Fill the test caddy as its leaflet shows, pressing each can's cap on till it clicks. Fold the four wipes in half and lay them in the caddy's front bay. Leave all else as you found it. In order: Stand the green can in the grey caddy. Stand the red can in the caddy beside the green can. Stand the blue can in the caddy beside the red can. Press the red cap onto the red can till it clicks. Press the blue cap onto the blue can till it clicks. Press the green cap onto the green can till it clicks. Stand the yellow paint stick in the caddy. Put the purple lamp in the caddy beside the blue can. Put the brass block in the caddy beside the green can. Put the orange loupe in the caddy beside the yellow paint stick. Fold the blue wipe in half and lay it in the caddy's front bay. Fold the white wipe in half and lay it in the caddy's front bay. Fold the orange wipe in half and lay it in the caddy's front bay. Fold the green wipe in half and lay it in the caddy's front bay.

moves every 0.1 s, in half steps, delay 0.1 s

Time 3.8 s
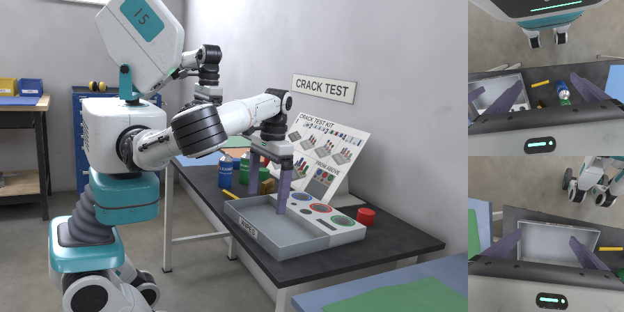C516 R527590467500600500454500589128e486530405 L480566538500600500454500589128e444512602

hold
R500496500 L500496500
R500484500e500484500 L500484500e500484500
R500468500e500466500 L500468500e500466500
R500454500e500456500 L500454500e500456500
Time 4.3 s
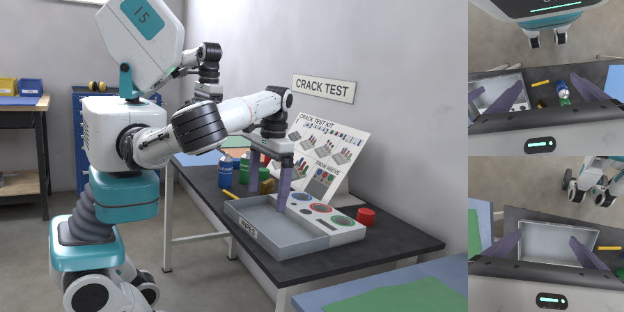C516 R527586467500600500454500589128e486527405 L480562538500600500454500589128e444508602

R500446500e498452501 L500448500e499454498
R500450500e498454501 L500450500e499456498
R500458500e500458500 L500458500e500460500
R500462500e500460500 L500462500e500460500
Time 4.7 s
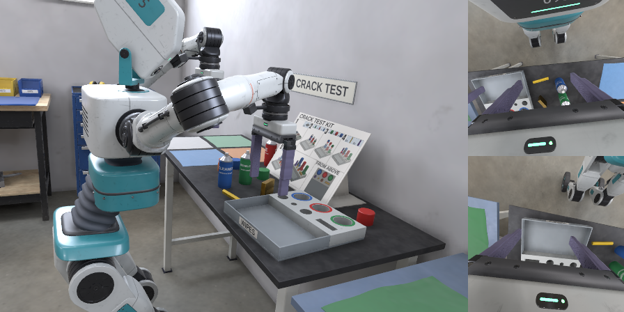C516 R527575467500600500454500589128e486516405 L480551538500600500454500589128e444498602

R500462500e500460500 L500462500e500460500
R500460500e500460500 L500460500e500460500
R500462500e500462500 L500462500e500460500
R500474500e502468499 L500472500e502464503
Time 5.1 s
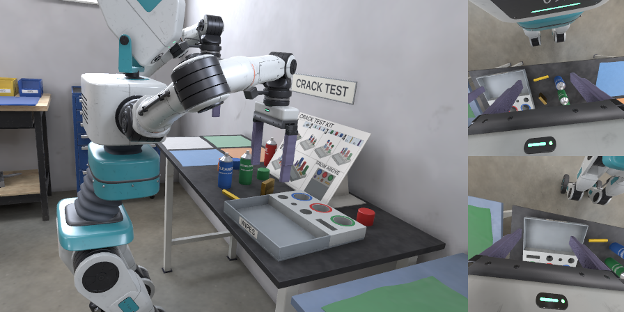C516 R527566467500600500454500589128e486508405 L481542538500600500454500589128e444489602

R500488500e503482498 Le502478503
R500498500e502496499 L500498500
hold
hold
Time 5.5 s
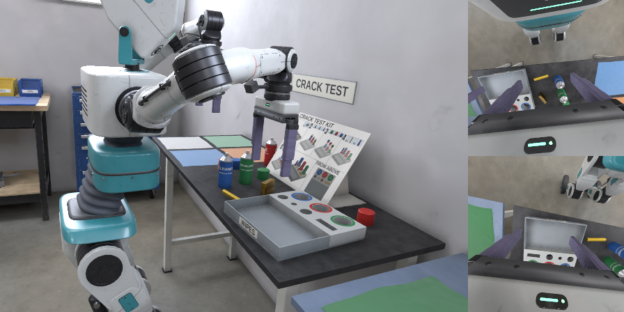C516 R527565467500600500454500589128e486506405 L480541538500600500454500589128e444487602

hold
hold
B508500495
B522500487
B538499479
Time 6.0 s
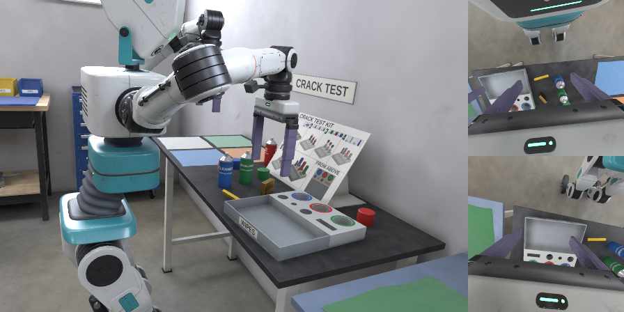C516 R528564467500600500455500589128e488505405 L482540538501600500455500589128e449487604

B548499474
R504502499 B551499471
B548499473
B539499478
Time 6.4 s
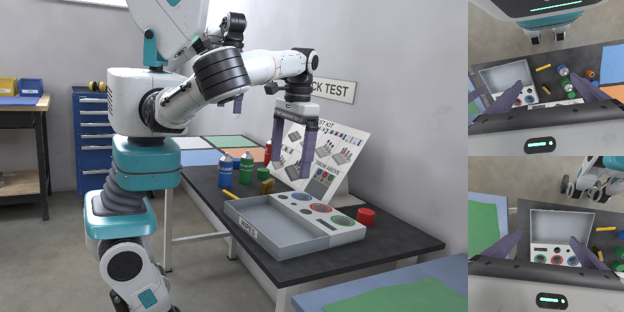C516 R544565466500600500462500593128e498506408 L504541541500600500462500593128e476487609

B524499486
hold
hold
hold
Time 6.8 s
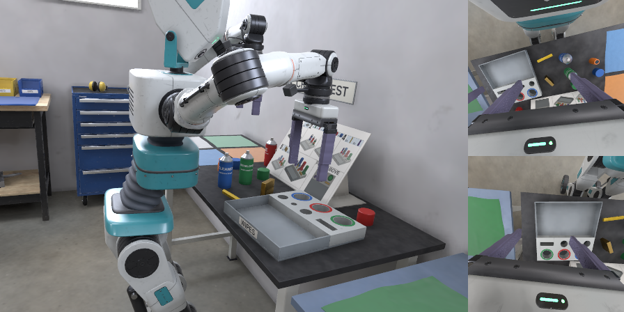C516 R550565465500600500466500594128e501506408 L513541542500600500465500594128e484487610

R501500502
hold
hold
hold
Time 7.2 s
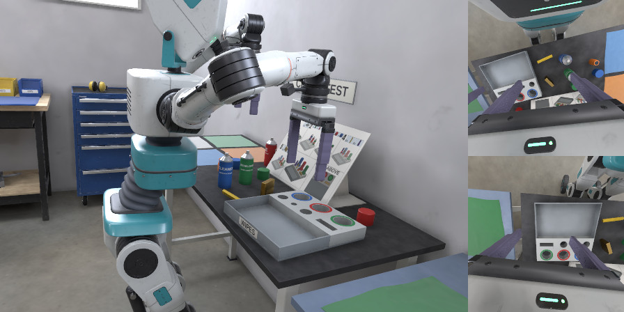C516 R550565465500600500465500594128e501505408 L512541541500600500465500594128e483487610

L502502509500494500500
L502504519498486501500
L504504528497478502500
L504504535497474502500
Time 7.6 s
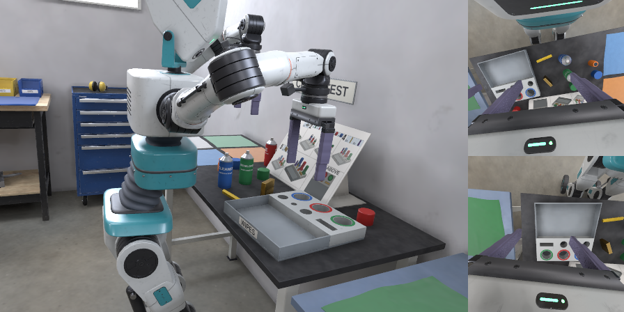C516 R550565465500600500465500594128e501505408 L512541544500600499459501591128e482487613

L504506540495470504500
L505508545494468502500
L506508543496468501500
L506506543497468502500
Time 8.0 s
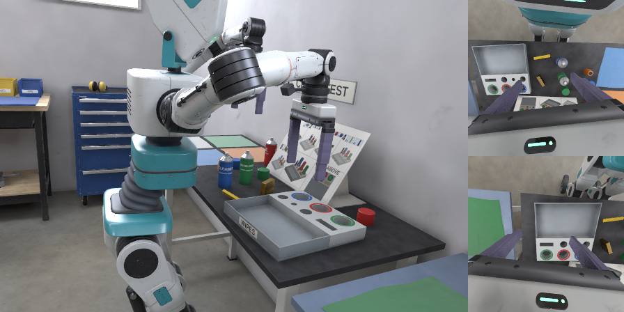C516 R550565465500600500465500594128e501506408 L513543553499600495439503579128e478489623

L506506543495468504500e476504534
L506506543495466504500
L507506545497466502500
L507506545497468502500
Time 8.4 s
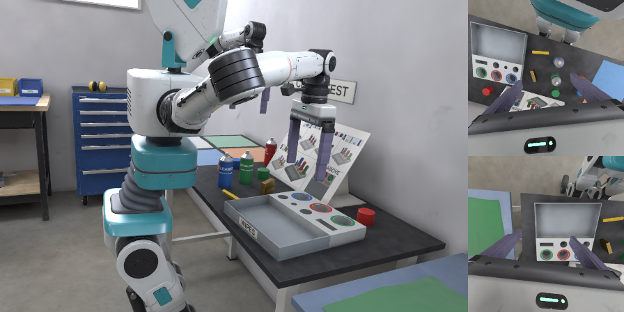C516 R550565465500600500465500594128e501506408 L515544563498600491420504560128e473491630

L506506543497468502500
L506508543495468504500
L506508543494468502500
L507506545496466501500
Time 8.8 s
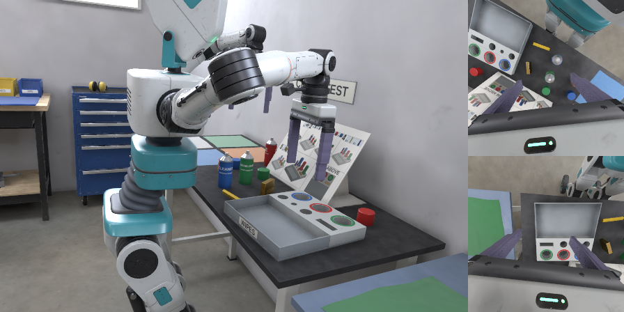C516 R550565465500600500465500594128e501506408 L516546573499599487408504539128e468494638

L507506545497466502500e471504525
L508506542497468502500
L508508542497468502500
L507508545497468502500
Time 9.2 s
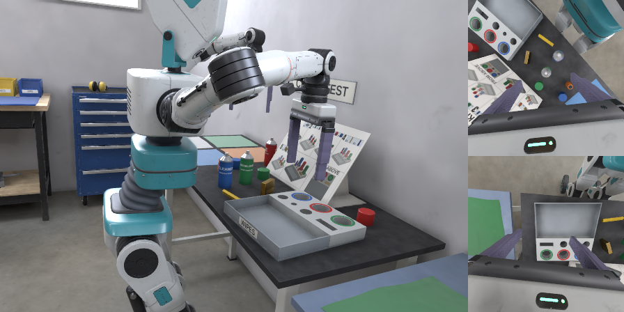C516 R550565465500600500465500594128e501505408 L518547582501599484401503514128e462495643

L509508544494468502500
L508510542494468499500
L509512541496468498500
L511514540496468498495
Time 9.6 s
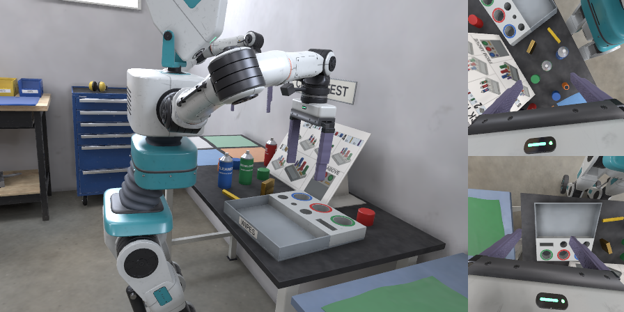C516 R550565465500600500465500594128e501505408 L520549592505598480401503489128e456499649

L512516541493468498500
L514518540493468495491e465514520
L512518539493468495500
L514518537494468492496
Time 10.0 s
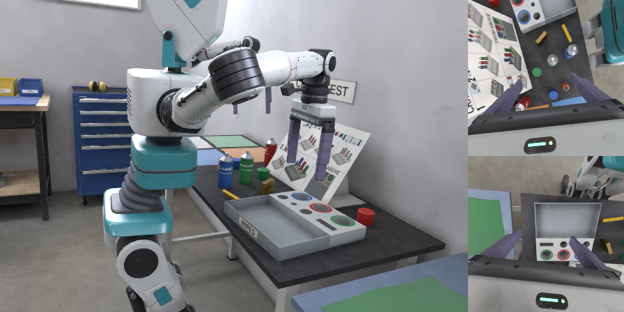C516 R550565465500600500465500594128e501506408 L522553601513597478407504464119e449503653

L517522538494468492500
L517524538494468492496
L514524537493470491500
L514524537493470491495
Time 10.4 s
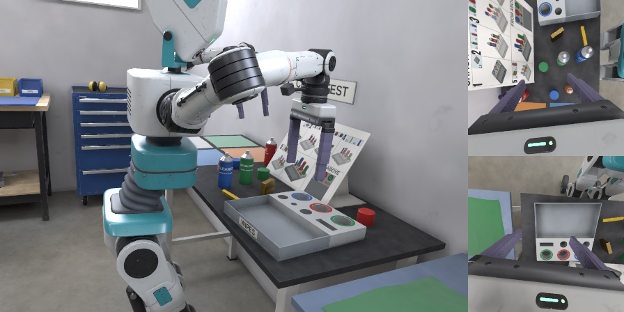C516 R550565465500600500465500594128e501506408 L526558609524594477419506442111e442508657

L515524539494468492500
L517524538494468492496
L517522538493468491500
L515522539494468489496
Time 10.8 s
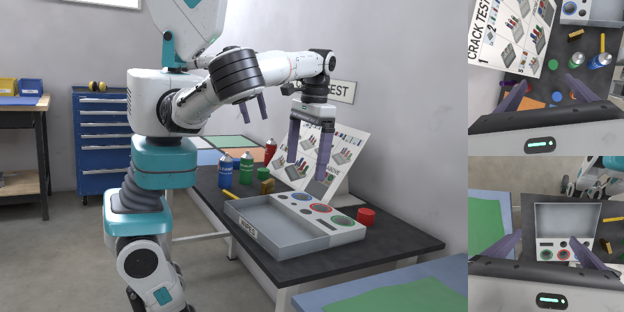C516 R550565465500600500465500594128e501506408 L529563618535591479435508424102e436513660

L514524540494470489500e472518507
L515524539493470491495e474514505
L515522539494468492500
L515522539494468492496
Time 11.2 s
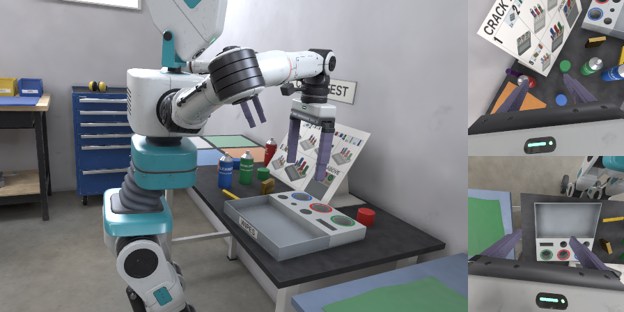C516 R550565465500600500465500594128e501505408 L532568626546587484456507411093e430517661

L515524542493468491500
L514524540493468491496
L514524540495468491500
L514522540495470491497
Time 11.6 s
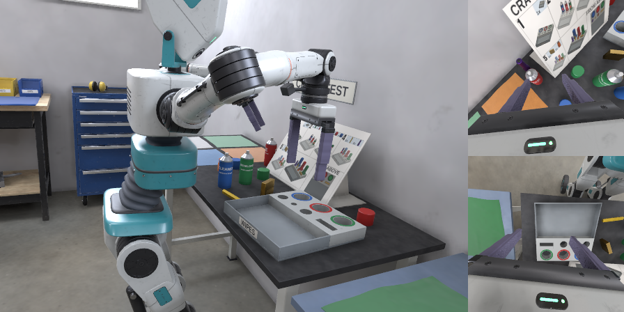C516 R550565465500600500465500594128e501505408 L536574635555583492480504402085e426521662

L511520537494472492500
L510518533494476492500
L509512524496482495500
L505508516498488497500
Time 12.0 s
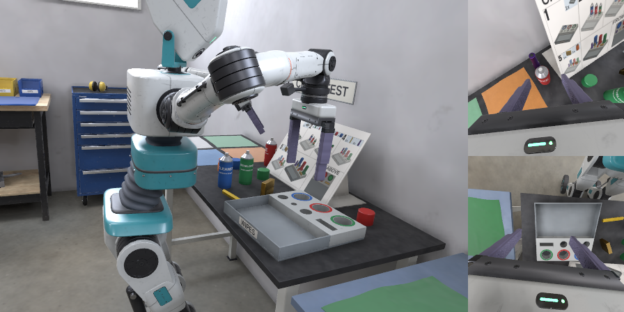C516 R550565465500600500465500594128e501505408 L538578643560580500500501400082e425524663

L503504508500494497500
hold
L500500500
L500500500500500500500
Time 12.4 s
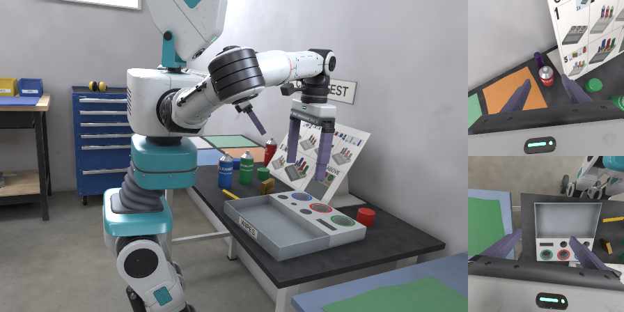C516 R550565465500600500465500594128e501505408 L539579644562579502504500400082e425524663

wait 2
R502500499503504500500
R503502498506508501500
R505504496507512499500
R506504498512514499500e490522487
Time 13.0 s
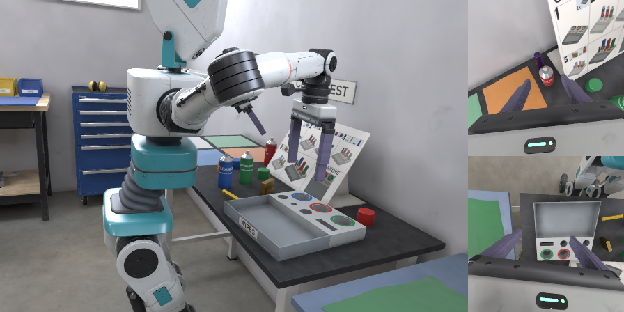C516 R550565465500600503469497595128e500508407 L539579644562579502504500400082e425524663

R507504499514518499500
R508504501516520500500
R509508505518522501500 L500500500
R512510509521524504500e495552484
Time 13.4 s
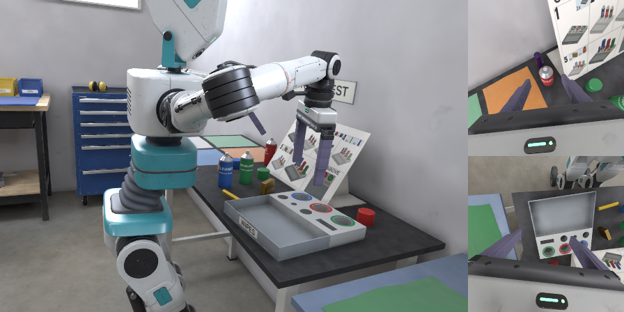C516 R552566465501599514483486598128e499518403 L539579644562579502504500400082e425524663

R512510516524524504500e500550490
R514510524525524506500
R516512533526524507500
R517512545527522512500e522570503
